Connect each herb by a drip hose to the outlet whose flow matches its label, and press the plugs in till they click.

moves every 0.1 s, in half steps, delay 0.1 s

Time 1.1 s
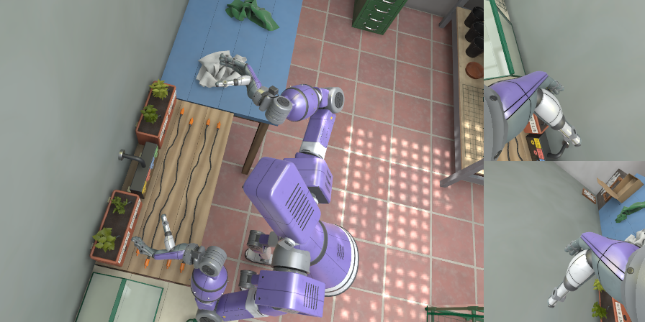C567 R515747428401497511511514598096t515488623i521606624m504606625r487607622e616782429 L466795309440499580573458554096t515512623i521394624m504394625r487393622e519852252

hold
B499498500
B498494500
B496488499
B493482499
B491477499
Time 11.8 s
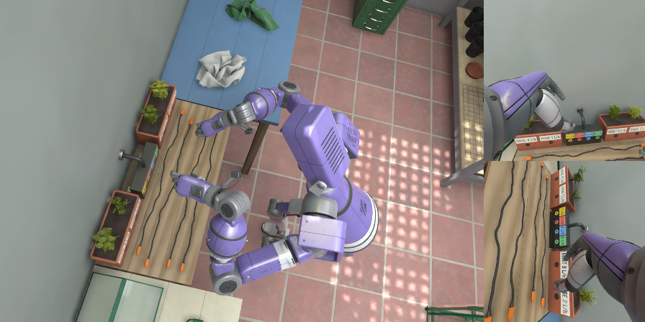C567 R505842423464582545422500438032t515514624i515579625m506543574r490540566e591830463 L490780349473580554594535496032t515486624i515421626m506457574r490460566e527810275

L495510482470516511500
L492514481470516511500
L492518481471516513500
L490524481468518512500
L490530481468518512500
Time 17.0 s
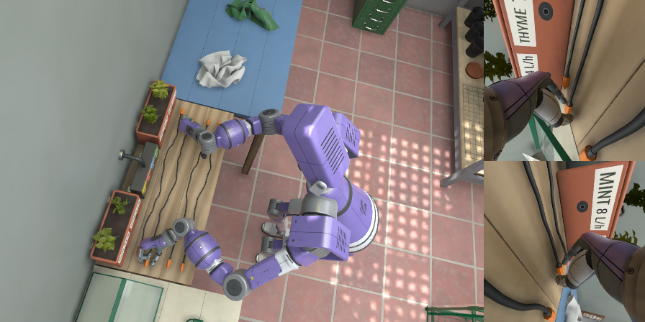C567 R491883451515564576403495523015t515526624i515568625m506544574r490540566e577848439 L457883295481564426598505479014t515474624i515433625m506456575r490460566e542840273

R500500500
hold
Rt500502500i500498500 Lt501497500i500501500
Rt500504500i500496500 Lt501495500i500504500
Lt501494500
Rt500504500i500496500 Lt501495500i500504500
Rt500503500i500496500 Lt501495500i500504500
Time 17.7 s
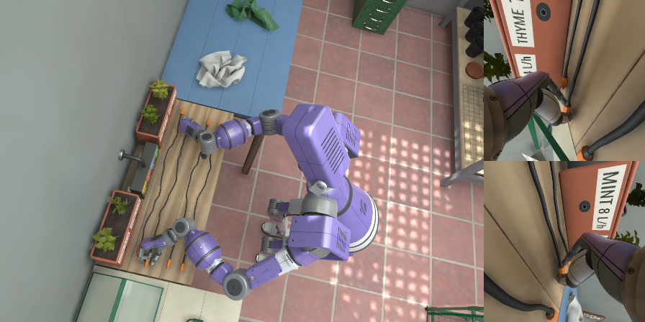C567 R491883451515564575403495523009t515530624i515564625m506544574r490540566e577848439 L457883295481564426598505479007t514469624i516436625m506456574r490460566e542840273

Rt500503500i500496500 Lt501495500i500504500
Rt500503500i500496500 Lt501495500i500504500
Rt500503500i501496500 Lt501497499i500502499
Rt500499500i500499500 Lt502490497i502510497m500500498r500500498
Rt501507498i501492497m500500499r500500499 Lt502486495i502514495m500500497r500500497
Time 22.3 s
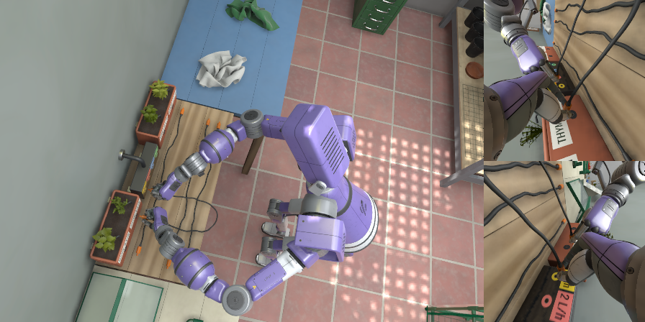C567 R460867362425564516479500402003t515534624i516558625m507545563r490543556e555832427 L454867335425565516480500402003t515466624i516440625m507455562r490457556e539818259

L500500500
R500500500
R500504500499498498500 L498504501
R496512500 L495514503498496496500
R492520502499500498500 L493522504498494492500
R492526502501500497500 L491522505497494490500
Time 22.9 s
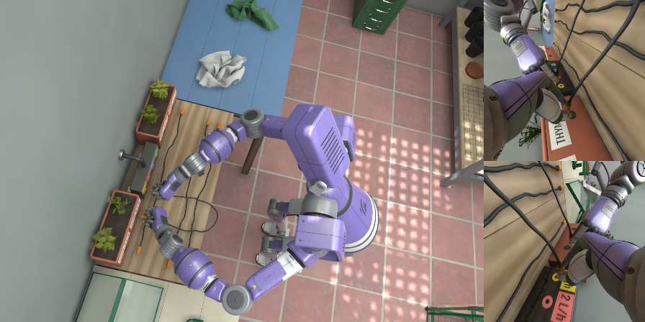C567 R459868362425565515480500402003t515534624i516558625m507545563r490543556e555832426 L453869335426566514481500402003t514466624i516440625m507455562r490457556e538819261

R492522502501500497500 L491520505498494492500
R490510503 L490512503
R490502503 L492506502
R492500502 L491500500
R492502502 L492500502
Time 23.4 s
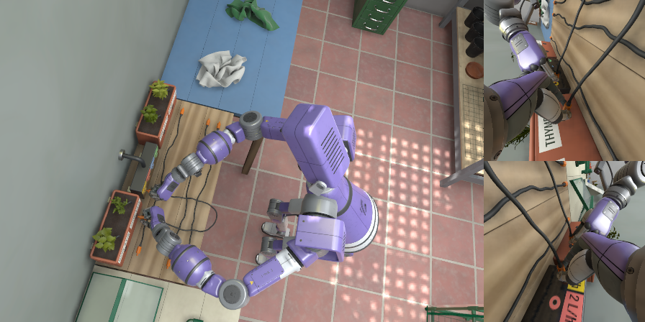C567 R457872363426566515480500402003t515534624i516558625m507545563r490543556e554832424 L451872336429569511485500401003t514466624i516440625m507455562r490457556e536820264

R494500501 L492500502
R496500500 L494500501
hold
Lt502490497i502510497
Lt502488496i502512496
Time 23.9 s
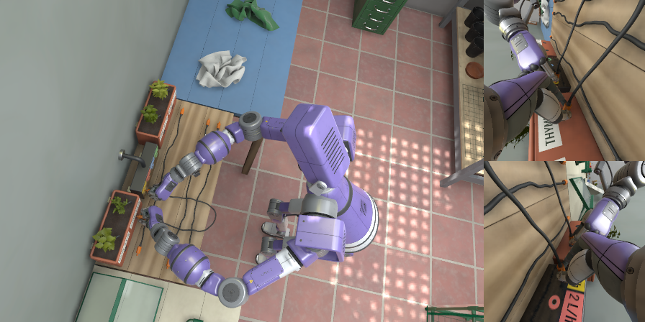C567 R456872363426566515480500402003t516534624i516558625m507545563r490543556e553831424 L450872336429569511485500401003t515466624i516440625m507455562r490457556e536820265

Lt502486495i502514495
R498500501t503525489i504478490 L498498501t502480493i503520492m500500501
R498496501t503526488i504476489 L498496501t503475490i505525489
R499496503t503527488i504475489 L499496498t503473489i505526488
R500500504 L497502495
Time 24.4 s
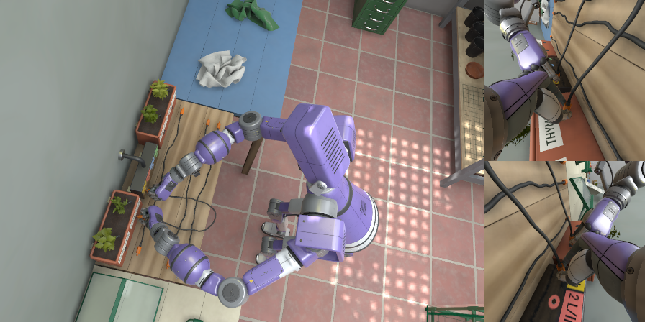C567 R455872363426566515480500402002t516535623i519559625m507545563r490543556e553831424 L450872336429569511485500401002t515465624i516440625m507455563r490457556e535820265

R500506504t504526489i502474488 L497506495
R497510499 L497508499
R497508495 L498506505
R495500491 L499502507
R495496496 L498496505
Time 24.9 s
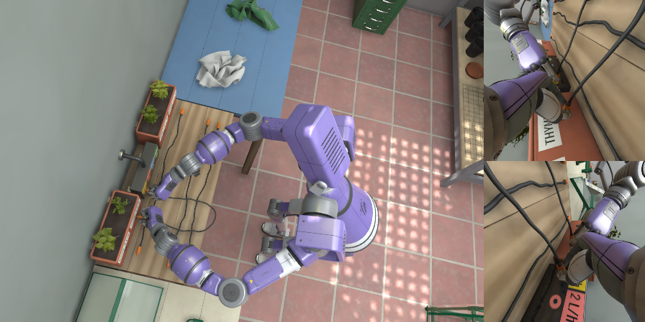C567 R455873363426566515480500402002t516535623i516559625m507545563r490543556e553831423 L450873336429569511485500401002t514465624i516441625m507455563r490457556e536821265

R496492505 L493492499
R494494510 L490494494
R493500513 L487498493
R490504512 L488504495
R489506508 L487504498
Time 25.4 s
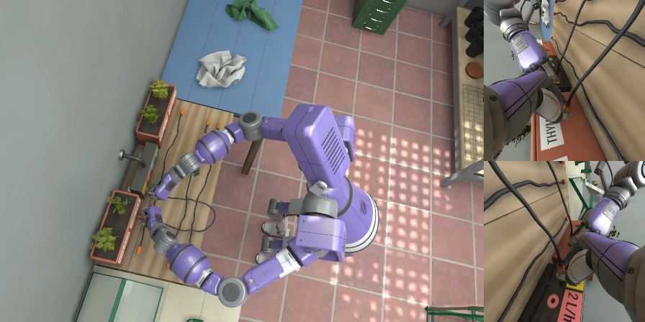C567 R455872364426566515480500402002t518535624i516559625m507545563r490543556e553830424 L449872336429570512484500401002t515465624i516440625m507455563r490457556e535821266

Rt500525489 L487504500
R489502506 L487500500
R488500507 L487498500
R487498509 L486498499
L485498497
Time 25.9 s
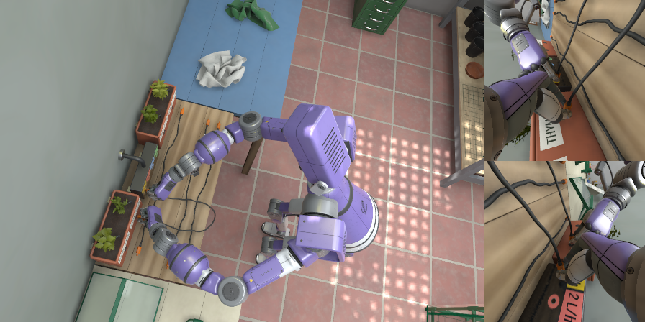C567 R454872364426566515480500402002t518535623i516559625m507545563r490543556e552830423 L449872336429570511484500401002t515465624i516441625m507455563r490457556e535821266

L486500496
R491502509
hold
hold
R495502507t499514495i502485494 L491502496t501485495i502515495
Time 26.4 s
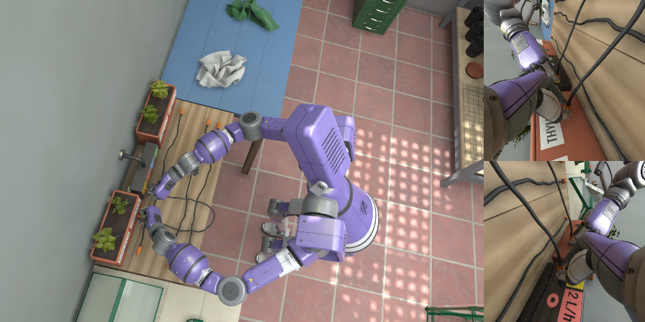C567 R454872364426566515481500402002t518535623i516559625m507545563r490543556e552830423 L448872336429570512484500401002t515465624i516440625m507455563r490457556e535821266

R499504507t500501500i500498500 L497502495t500499500i500502500
R509504504t500499500i500501500 L508504494500500504500t500501500i500499500
R521506500501502502500t501498500i500501500 L519506492501504506500t500502500i500499500
R528506497t501498499i500501499 L528508492502506508500t501502499i500499499
R526506493499500503500t501498500i500501500 L528508494502506508500t501502500i500498500
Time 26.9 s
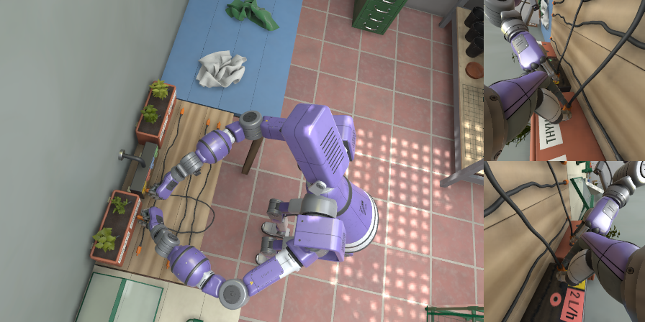C567 R458873364426565516480500402006t517532624i515562625m507545563r490543556e555833426 L451872335427567514482500402006t514468624i516438625m507455563r490457556e538822262

R516502496t500493500i500506500m500500502r500499503 L520506496501504506500t501508500i500493500m500500502r500501503
R510504497t498494501m500498506r500497506 Li499494500m500502506r500501505
Rm500499504r500498508 L502502499t500505500m500502508r500501505
R502500499m500499507r500498506 Li499499500m500501507r500501506
Rt499499500r500500504 L502500499m500500502r500501505
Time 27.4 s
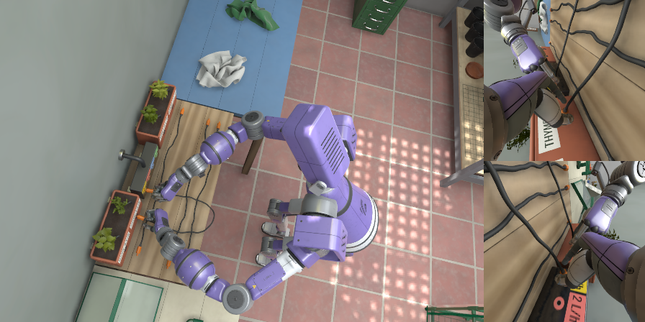C567 R460873363425564515480500402015t516526624i515568626m507544568r490540563e556835427 L454873335425565515480500402015t515475624i515431625m507457571r490459562e540823260

Rm499500505r500500503 Lm499500502r500501504
Rt499503500i499497500m499500503 Lt500497500i500502500m499500503
Rt500505500i500495500 Lt500495500i500505500r500500501
R500498500t500504500i500495500 L500498500m500499502r500500501
Rt500504500i501494500 Lt499496500i500505500
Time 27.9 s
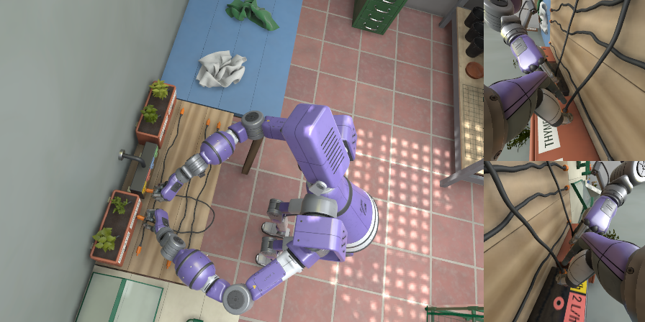C567 R460873363425564515480500402009t516530624i515564626m506543574r490540566e556835427 L454873335425565515480500402010t515471624i515435626m506457574r490460566e540823260

Rt499504500i500494500 Lt499496500i500505500
Ri500494500 Lt500496500i501505500
Rt500504500i501494500 Lt500496500i500506500
Rt500504500i501494500 Lt500496500i500506500
Rt500504500i501494500 Lt500496500i500506500
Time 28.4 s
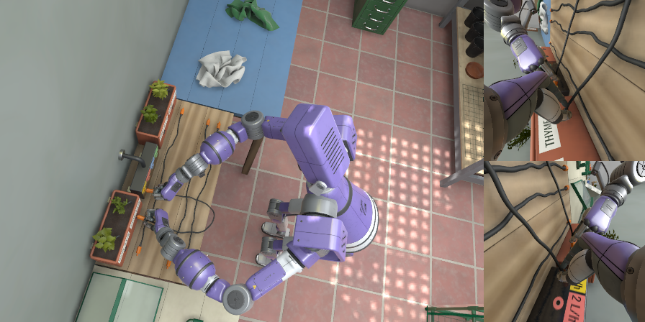C567 R460873363425564515480500402000t515535624i516556626m506543574r490540566e556835427 L454873335425565515480500402001t515465624i516442626m506456574r490460566e540823260

Rt500504500i500496500 Lt500496500i501506500
R500500500t500504499i500494498 Lt500498499i500503499
Rt501510497i502488496m500500498r500500498 Lt501492498i502509497m500500499r500500499
Rt501515495i503485494m501500497r500500497 Lt501487496i502514495m500500497r500500497
R496498497 L498498505t501485496i502513495
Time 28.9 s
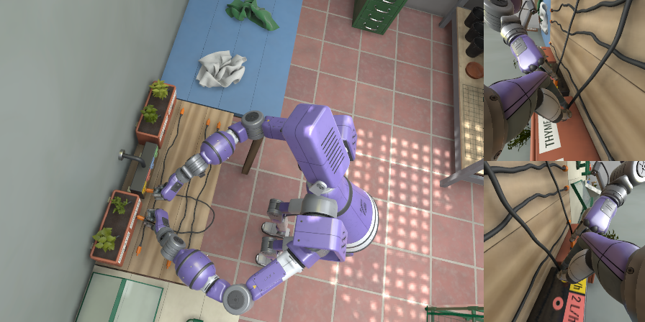C567 R461873363425564515480500402000t515534625i517552626m506543572r490540564e556835427 L454873335425565515480500402000t515465625i517447626m506456573r490460565e540823260

R494496494t501516495i502486495m500500497r500500497 L497496508m500500497r500500497e493492504
R491496496t501517495m500500497r500500497 L493494508t501483495i502513495m500500497r500500497e492492506
R491496500m500500497 L491496505t501481495i502513495m500500497
R490498503m500500497r500500497 L491496505m500500497r500500497
Li502513495m500500497r500499497
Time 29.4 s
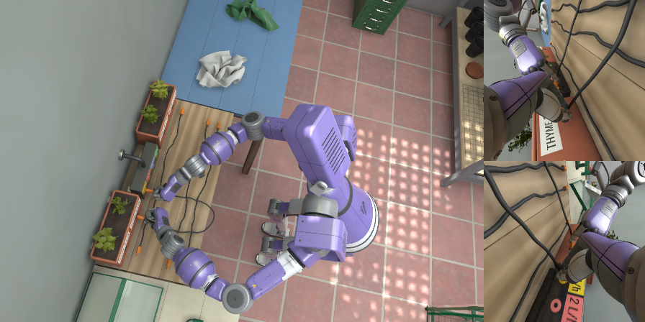C567 R460872362425565515480500402000t516534625i517551625m506543568r490540560e556834426 L455872336426565515480500402000t515466626i517449625m506456568r490460561e539821261

Rm500500497r500501497 Lt501480494m500500497
Lm500500497r500499497
hold
R490500503m500501498r500501498 L488500504m500499497r500499498
R486500503 L487500505
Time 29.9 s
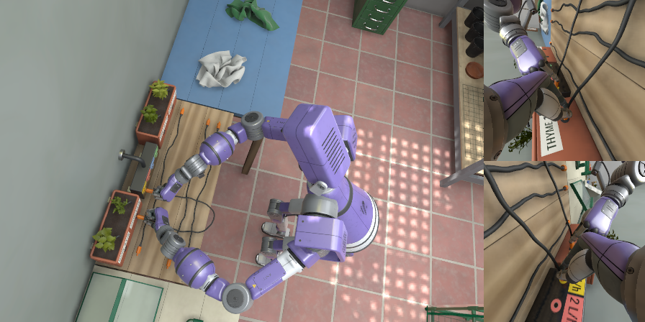C567 R460872362425565515480500402000t516534625i517551625m506544565r490542557e555834426 L454872336426565515480500402000t516464626i516447626m506456564r490458557e539821261

R482500505 L482498505
R480500509 L479496502
R476498510 L474496502
R474498511 L471496502
R471498513 L470498502
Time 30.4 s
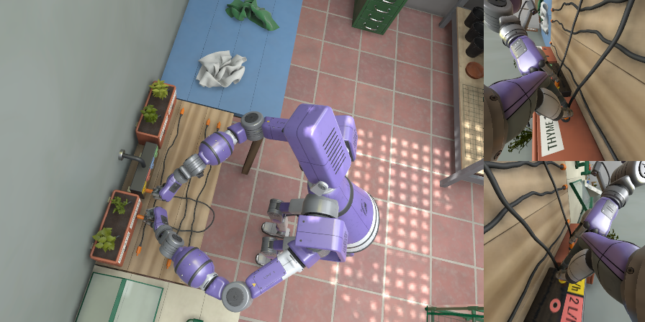C567 R458872362425565515480500402000t518535625i517549625m506544563r490542556e554833425 L453872337426566516479500402000t519464626i516447626m506455563r490458556e538822263

R473502514t498512497i501492497r500501500 L466496500
R473502514t497513497m500500501r500500502
Rm500500502
hold
Rt497514496m500500502r500499502
R481508512t496513496m500500502 L478500501r500499500
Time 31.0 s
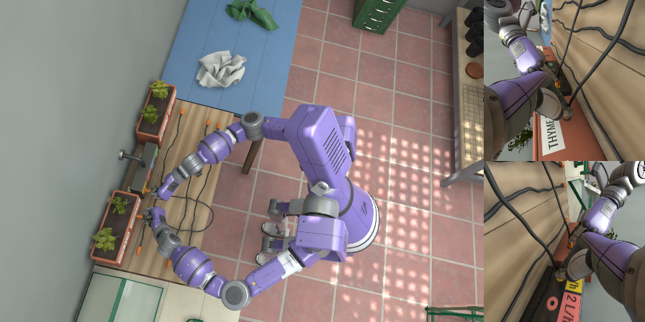C567 R457871363425565515480499402000t519535626i517548625m506544565r490542558e554832425 L452871337426566516479500402000t520464626i516447626m506455563r490458556e537822264

R494506506t496504498i500503500m500499503r500499503 L490502498t496492497i501506498m500500502r500500502
R509500500501502502500t496487500i498522503m500499505r500499505 L505500497t495510499i499486500m500501506r500501505
R524476499501506502500t496475499i497535501m500500506r500499506 L519476497499494503500t495523499i499474499m500503509r500503509
R538450503500512500500t498473499i498535500m500500506r500499505e511500526 L532448492500488500500t497525499i499472499m500501505
R541448521500520500500t499483499r500500503e517504532 L535448486500480500500t499517499i499481499m500500502r500501505
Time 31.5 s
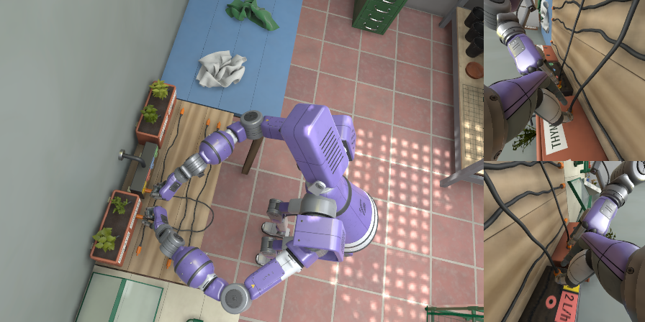C567 R462866363426564518476500403029t515516625i515577627m506544573r490540565e556833428 L455867336425565512483500401026t515482625i515425626m506458571r490460564e539817258

R539468543500528500500i500508498 L531466481500474500500i500493499m500499504
R536488560500534500500 L522482482502468499500i500499500
R537488571500536500500 L518486479502462499500i500501500
R538490572500538500500 L516490475500462500500
R539490574502540499500 L516490475500460500500
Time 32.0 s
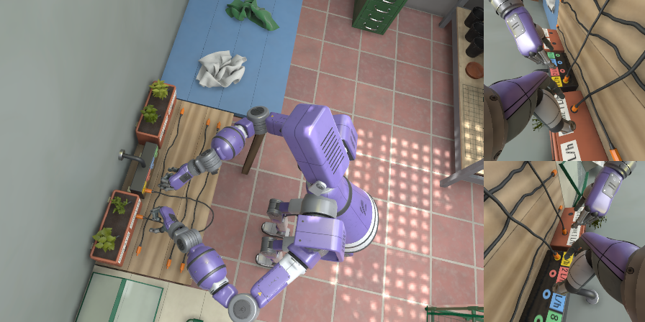C567 R472860379434564539449499414040t515509625i515585625m506543574r490540566e564838436 L462861329424565491512500401036t515489624i515418625m506457574r490460566e545818252

R537494571502538499500 L515492476500462500500
R537494573500538500500 L513494477500462500500
R536494576500538500500 L510496477498462501500
R534496577502538499500 L508498477498460501500
R527500576502538499500e518500517 L504500478500462500500
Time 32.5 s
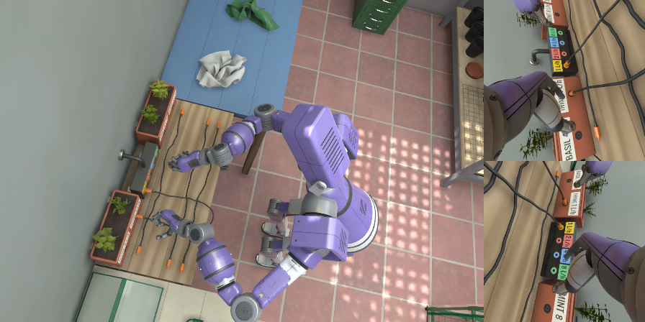C567 R482859399451565559423500436040t515509625i515585625m506543574r490540566e571842442 L466859322432565465545500411036t515489624i515418625m506457574r490460566e546824253

R521502579500540500500e516498517 L499502478501462502500
R517506584500540500500 L495504478500462500500
R514510586502538499500 L491508480500462500500
R508510588502538499500 L487508480498462501500
R504514588500538500500 L483514482498462501500
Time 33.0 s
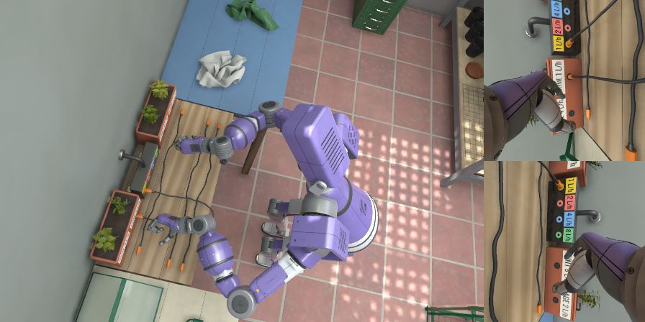C567 R487860422475564572406500467040t515509625i515585625m506543574r490540566e575842446 L465861316447565445573500431036t515489624i515418625m506457574r490460566e543829260

R499516589500538500500 L479514482499462498500
R498518594502538499500 L476516481499462498500
R496518595502538499500e497492506 L474518480500462500500
R497518592500538500500e493490504 L472518481498464501500
R497520592500538500500e490492498 L472522481498464501500
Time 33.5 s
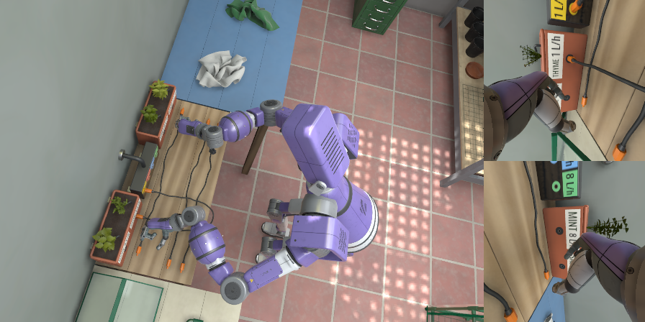C567 R488865446501564576400500501040t515509625i515585625m506543574r490540566e576841447 L459865310470565430592500460036t515489624i515418625m506457574r490460566e538833272

R494524591500538500500e486494491 L470526482500462500500
R489536569500532500500e479498482 L471538488500466500500
R480550540501526502500 L471548497500474500500
R482546517501516502500 L479544500498484501500
R488526504 L489526501
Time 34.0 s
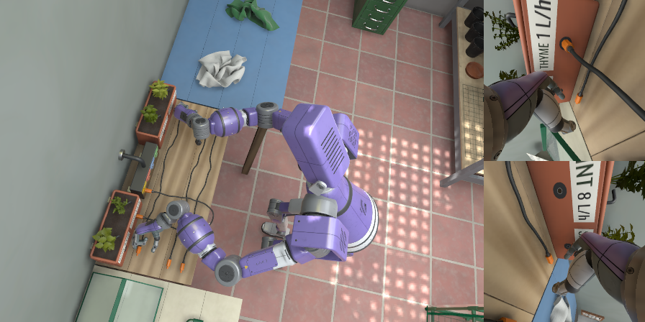C567 R485875462521564573404500527040t515509625i515585625m506543574r490540566e570841441 L453875307490564424599499486036t515489624i515418625m506457574r490460566e534836286

R496506497500502500500
R501502497500500500500
R499500498
hold
hold
hold
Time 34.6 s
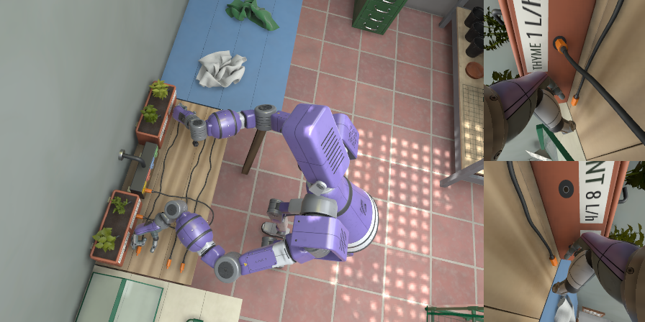C567 R485876461521564573404500528040t515509625i515585625m506543574r490540566e570841441 L453876307489564424599500486036t515489624i515418625m506457574r490460566e534836286

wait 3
R499518498 L500520500500498500500
R499536498 L501536502
R499538498 L501538502
R500526500 L499524503
L500512500
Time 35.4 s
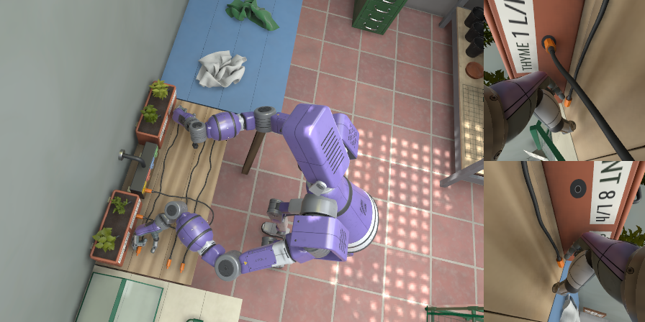C567 R484882461521564573404500528040t515509625i515585625m506543574r490540566e570843439 L453882307490564424599500487036t515489624i515418625m506457574r490460566e535839289

R500504500 L500504500
hold
R500500500
Rt500504500i500497500 Lt500497500i500503500
Rt500507500i500495500 Lt500495500i500505500
Ri500495500 Li500505500
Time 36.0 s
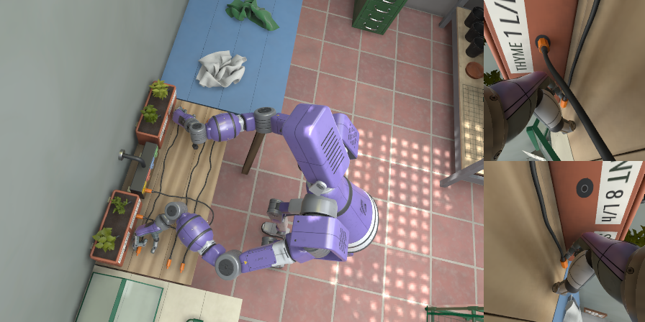C567 R485883461521564573404500528036t515512625i515582625m506543574r490540566e570843438 L453883307490564424599500487033t515487624i515421625m506457574r490460566e535839289

Ri500495500 Lt500495500i500505500
Rt500503500i500495500 Li500505500
Rt500503500i500495500 Lt500496500i500505500
Rt501503500i500495500 Lt500497500i500505500
Rt501504500i500495500 Lt500496500i500505500
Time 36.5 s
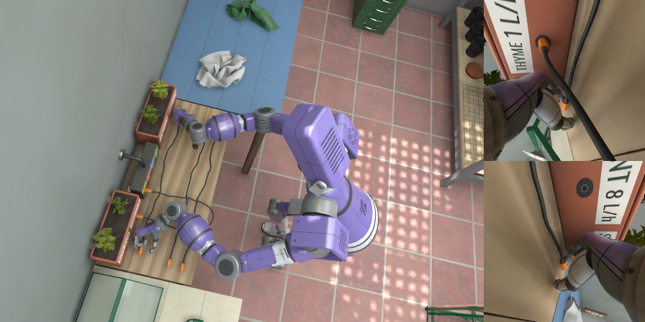C567 R485883461521564573404500528027t515517625i515575625m506543574r490540566e570843438 L453883307490564424599500487023t515481624i515428625m506457574r490460566e535839289

Rt500504500i500495500 Li500505500
Rt500504500i500495500 Lt500496500i500505500
Rt500504500i500495500 Li500505500
Rt500505500i500495500 Lt500496500i500505500
Rt500505500i500495500 Li500505500
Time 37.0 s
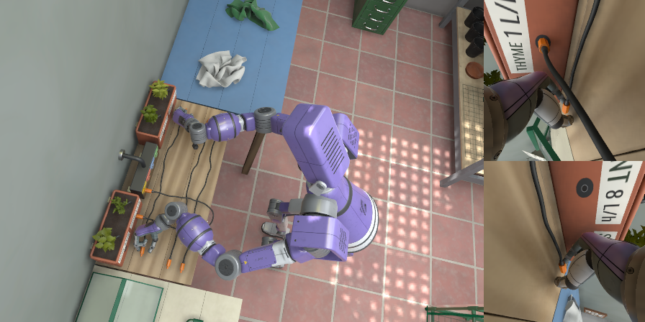C567 R485883461521564573404500528017t515523625i515568626m506543574r490540566e570843438 L453883307490564424599500487015t515476624i515435626m506457574r490460566e535839289

Rt500505500i500495500 Lt500496500i501506500
Rt500505500i500494500 Lt500496500i501506500
Rt500505500i500494500 Lt500496500i501506500
Rt500505500i501494500 Lt500496500i500506500
Rt500505500i501494500 Lt499496500i500506500
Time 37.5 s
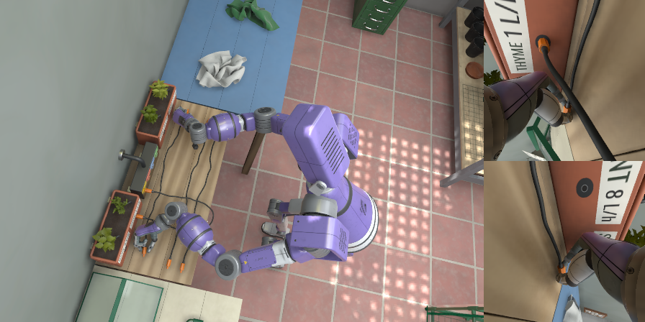C567 R485883461521564573404500528006t515531625i515560626m506543574r490540566e570843438 L453883307490564424599500487007t515471624i516442626m506457574r490460566e535839289

Rt500505500 Lt500498500i500504499
Rt500505498i501494498 Lt501490497i502511495m500500498r500500498
Rt501512496i502487495m500500497r500500497 Lt502482494i503518492m500500497r500500497
Rt502519493i503480492 Lt503479493i504519491m500500497
Rt502520493i503481492m500500497r500500497 Li504519492m500500497r500500497
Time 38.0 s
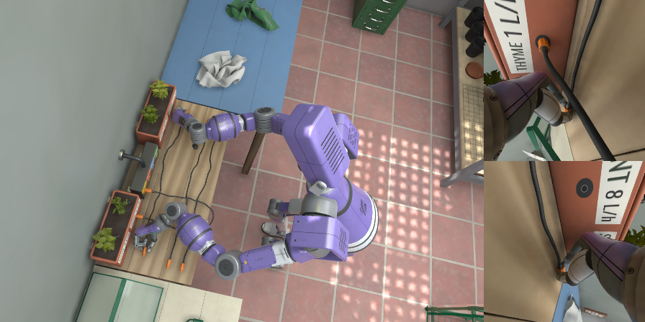C567 R485883461521564573404500528003t515532624i516558626m506544572r490540564e570843438 L453883307490564424599500487004t515470624i516445625m506456572r490460563e535839289

Rt502521493i503480492m500500497r500500497 Lm500500497r500500497
Rm500500497r500500497 Lm500500497
Rm500500497 Lm500500497r500500497
Rm500500497r500500497
R500498500 L500498500m500500497r500499497
R504482498m500500497r500501497 L504482500e496490488
